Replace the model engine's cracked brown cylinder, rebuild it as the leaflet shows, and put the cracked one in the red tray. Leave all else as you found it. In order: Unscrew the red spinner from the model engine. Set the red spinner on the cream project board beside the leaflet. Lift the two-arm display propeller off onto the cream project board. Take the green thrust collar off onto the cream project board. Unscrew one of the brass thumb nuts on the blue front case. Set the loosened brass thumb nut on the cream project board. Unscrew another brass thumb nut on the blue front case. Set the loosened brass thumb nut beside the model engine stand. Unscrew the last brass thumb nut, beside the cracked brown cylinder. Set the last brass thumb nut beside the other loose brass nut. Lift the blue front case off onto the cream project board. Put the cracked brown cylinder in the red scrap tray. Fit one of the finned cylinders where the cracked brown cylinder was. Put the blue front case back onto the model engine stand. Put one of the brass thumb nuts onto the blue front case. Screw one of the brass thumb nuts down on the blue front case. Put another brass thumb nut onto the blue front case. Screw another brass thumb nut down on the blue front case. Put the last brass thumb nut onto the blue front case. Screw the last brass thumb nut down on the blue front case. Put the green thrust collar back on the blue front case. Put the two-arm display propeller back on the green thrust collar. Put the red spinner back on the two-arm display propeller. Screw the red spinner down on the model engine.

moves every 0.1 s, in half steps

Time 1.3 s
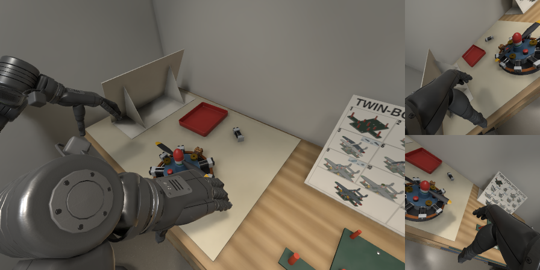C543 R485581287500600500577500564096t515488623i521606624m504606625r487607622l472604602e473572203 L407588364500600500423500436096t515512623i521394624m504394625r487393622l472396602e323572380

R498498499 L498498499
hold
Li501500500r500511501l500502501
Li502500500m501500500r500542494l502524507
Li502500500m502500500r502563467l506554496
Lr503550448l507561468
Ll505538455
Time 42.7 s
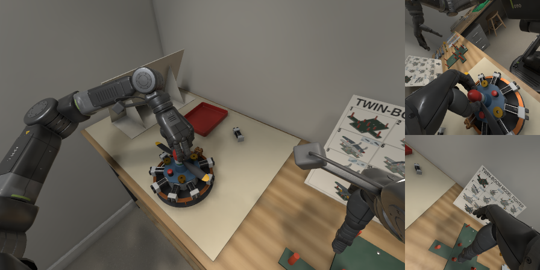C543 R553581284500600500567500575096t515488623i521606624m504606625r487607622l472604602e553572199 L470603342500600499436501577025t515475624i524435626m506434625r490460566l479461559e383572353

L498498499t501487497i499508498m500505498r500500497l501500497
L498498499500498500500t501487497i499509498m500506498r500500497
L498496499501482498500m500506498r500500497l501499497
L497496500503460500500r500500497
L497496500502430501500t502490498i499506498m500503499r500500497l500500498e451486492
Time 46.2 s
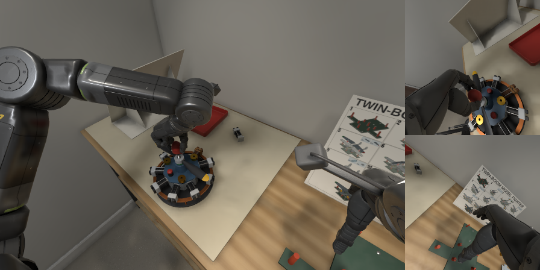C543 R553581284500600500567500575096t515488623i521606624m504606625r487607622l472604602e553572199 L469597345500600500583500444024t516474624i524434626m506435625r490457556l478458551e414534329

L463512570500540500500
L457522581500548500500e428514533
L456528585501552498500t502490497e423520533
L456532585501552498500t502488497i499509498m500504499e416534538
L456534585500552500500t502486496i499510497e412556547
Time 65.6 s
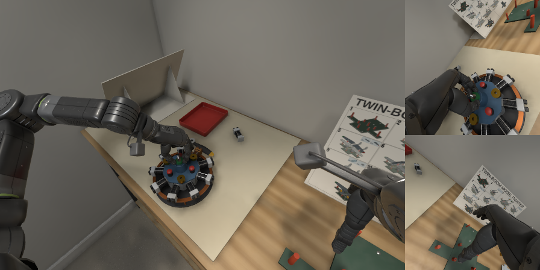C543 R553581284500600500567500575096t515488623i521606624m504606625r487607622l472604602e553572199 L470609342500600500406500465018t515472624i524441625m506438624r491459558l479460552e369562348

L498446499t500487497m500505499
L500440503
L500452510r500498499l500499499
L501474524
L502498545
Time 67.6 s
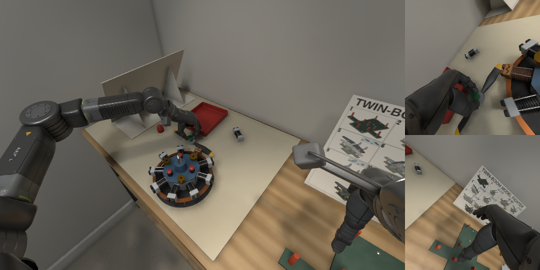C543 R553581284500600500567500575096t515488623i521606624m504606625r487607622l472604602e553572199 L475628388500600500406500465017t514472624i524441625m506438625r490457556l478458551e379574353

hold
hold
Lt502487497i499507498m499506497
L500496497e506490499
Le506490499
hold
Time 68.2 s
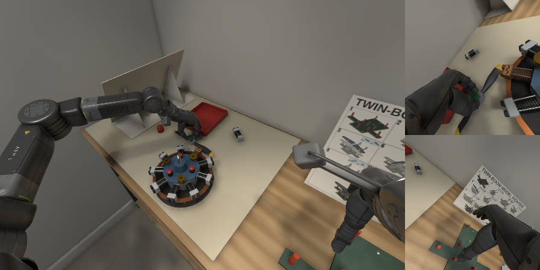C543 R553581284500600500567500575096t515488623i521606624m504606625r487607622l472604602e553572199 L475628387500600500406500465017t515472624i524441626m505438624r490457556l478458551e379573352

hold
hold
L502506497
L505512497
L504514495
L501510498t501490497i499505498m500504498
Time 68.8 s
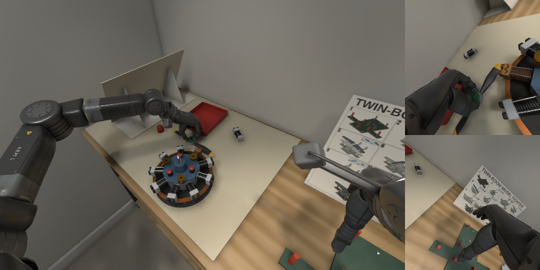C543 R553581284500600500567500575096t515488623i521606624m504606625r487607622l472604602e553572199 L475630387500600500406500465017t515472624i524441626m505438624r490457556l478458551e380574353

Lt500497499i500502499m500501499
Lt500501500i500499500m500499500
Lt500501500i500499500m500499500
Lt500502500i500498500m500498500
Lt500502500i500497500m500498500
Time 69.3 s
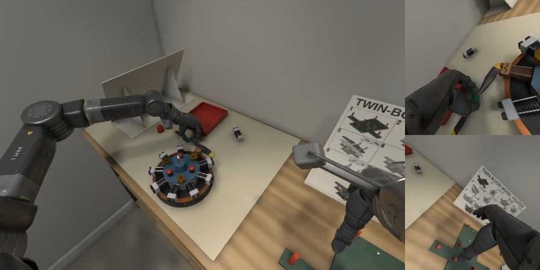C543 R552581284500600500566500575096t515488623i521606624m504606625r487607622l472604602e553572199 L476631387500600500406500465021t514474624i524440625m505436624r490457556l478458551e380574353

Lt500505500i500493500m500494500r500501501l500501501
Lt501509500i500486500m500489501r500501502
Lt501506500r500502506l501502505
Lm501495501r500501504l501501504
Lr500501507
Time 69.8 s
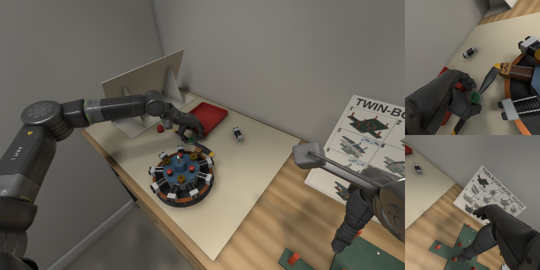C543 R553581284500600500567500575096t515488623i521606624m504606625r487607622l472604602e553572199 L476631387500600500406500465042t515482624i524425625m506425625r490459561l479461555e380574353

Ll500500502
Li499500500r500501503
Lr500500502l500500502
hold
Ll500500502
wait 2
L498486499l501500501
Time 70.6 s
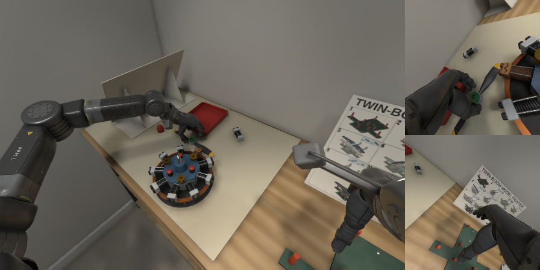C543 R553581284500600500567500575096t515488623i521606624m504606625r487607622l472604602e553572199 L476631387500600500406500465042t515482624i523425625m506425626r490459566l478461559e380574353

L498472496t500497500i500503500m500503500
L496456492502496501500t500498500i500501500m500502500
L490448480503492502500t500493499i500503499m500504499r500500498l500500499
L483444456503484505500t500497500i500503500m500502500r500501500l500501500
L472446432507474508500t500496500m500503499r500500499l500501500
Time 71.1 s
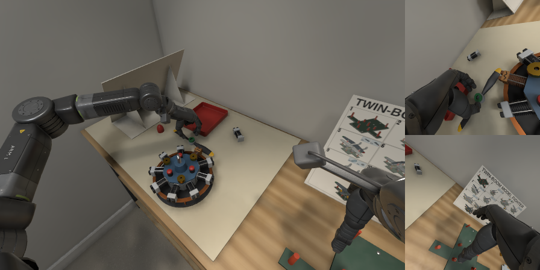C543 R553581284500600500566500575096t515488623i521606624m504606625r487607622l472604602e553572199 L474621383498600501409499459033t515477624i523428625m506429625r490460565l479461559e377569351

L467450413509466512500t500500501i500500501m500501500r500500501l500500501e476448481
L462452403509462515500t500498500i500501500m500502500e486448482
L461460398508460516500t500501500i501500500m500499500e499446482
L459466397508460516500m500499500e512446481
L463476407505464517500
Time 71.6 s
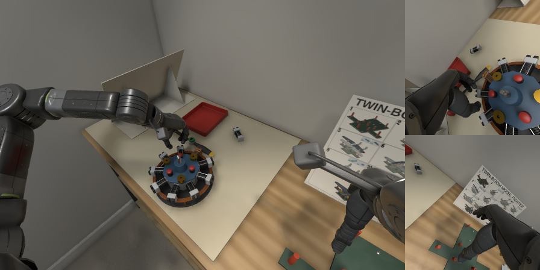C543 R553581284500600500567500575096t515488623i521606624m504606625r487607622l472604602e553572199 L464610360486599506427494432032t515477624i524429626m506430625r490460566l479461560e373557347

L468484421502468514500
L476496443501476511500i499500500
L486504466499486507500
L494504485
L498500493499498502500
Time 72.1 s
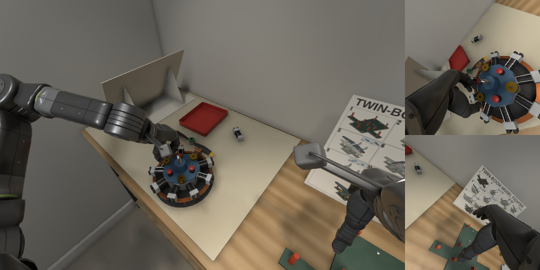C543 R553581284500600500567500575096t515488623i521606624m504606625r487607622l472604602e553572199 L459609347478597504441490420033t515477624i523429626m506429625r490460566l479461560e378551345

hold
hold
L498498499
L497502498
L496510499
L496518499
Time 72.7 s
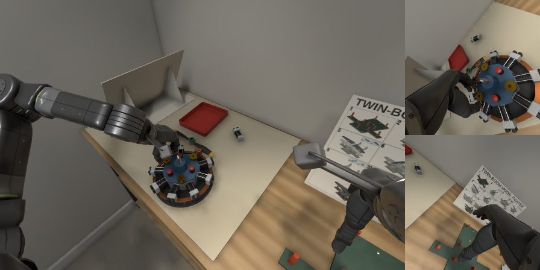C543 R553581284500600500566500575096t515488623i521606624m504606625r487607622l472604602e553572199 L459610347477597504441490420033t515477624i523429625m506429625r490460566l479461560e378551345

L496526499
L497524498
L498518499e504502501
L498508499t500495500i500505500m500504500
L498502499
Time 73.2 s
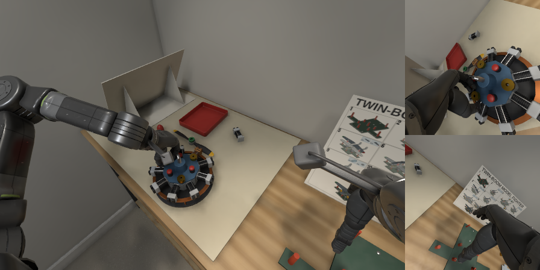C543 R553581284500600500567500575096t515488623i521606624m504606625r487607622l472604602e553572199 L458615347477597504441490420031t515476624i523431625m506430625r490460566l479461560e379552346

Li501505500m500505500
Lt500496500i500505500m500504500
Lt500496500i500505500m500504500
Lt500499500i500506500m500505500
Lt500501500i500501500m500505500
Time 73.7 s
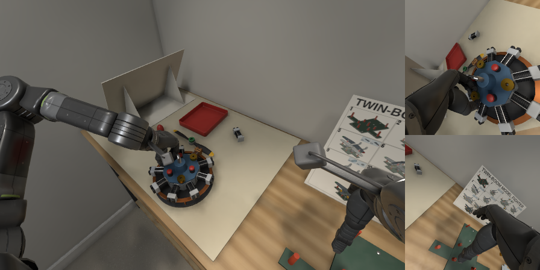C543 R553581284500600500567500575096t515488623i521606624m504606625r487607622l472604602e553572199 L458616347477597504441490420020t515472625i524438626m506437626r490460566l479461560e379553346

Lt500494499i499503499m500502499r500500499l500500499
Lt501484495i499507497m500504497r500500497l500500498
Lt502478493i499510496m499507496l501500497
L498498499500488500500t501484495i499508497m499506497r500500497
L499498502500464500500i498509497m500507497r500500497l501499497
L500498503500432500500t501484495r500500497
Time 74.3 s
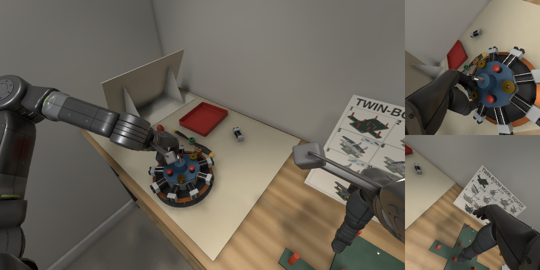C543 R552581284500600500567500575096t515488623i521606624m504606625r487607622l472604602e553572199 L458616347477597502450490414017t515469624i524438625m506437625r490460562l479461556e381552346

L499498504500402500500m500508497r500500497l500500498e577472489
L496498505500384500500r500500497l500500498
L495496503502378501500t502482494i499509497l500500498e580482486
L495498503500376500500r500499497l500499498
L493498502500376500500i498510497l500499498
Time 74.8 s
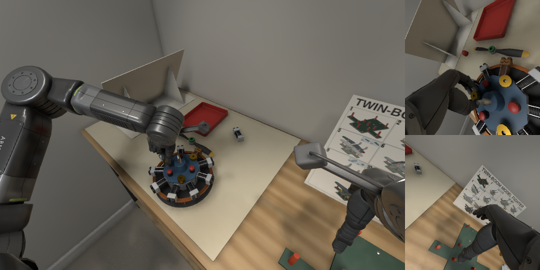C543 R553581284500600500567500575096t515488623i521606624m504606625r487607622l472604602e553572199 L458616347484597484532490406016t515469624i524439625m507437625r491460559l479460553e400547343

L492498501500376500500t502481494m499509497e541502494
L491498498499376502500r499499499l500499499e531488486
L491496498500388500500t501490497i499505498m500505498r500499500e519488489
L492498497500412500500t499500500i501500500m501500500r500500501l500500501
L495498496500458500500t500501500i500499500m500499500
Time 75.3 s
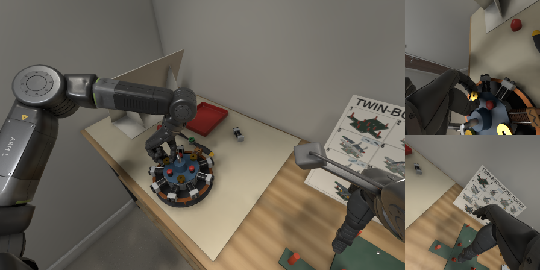C543 R553581284500600500567500575096t515488623i521606624m504606625r487607622l472604602e553572199 L458616348507597478599490486018t515470624i524438625m507437625r490458557l478459551e406547342

L498498499500510500500t500501500i500499500m500498500r500501500
L501498498500562500500t500501500i500498500m500497500
L504498498500598500500t500502500i500497500m500497500
L504498498500618500500t499502500i500497500e485488496
L504498498500622500500
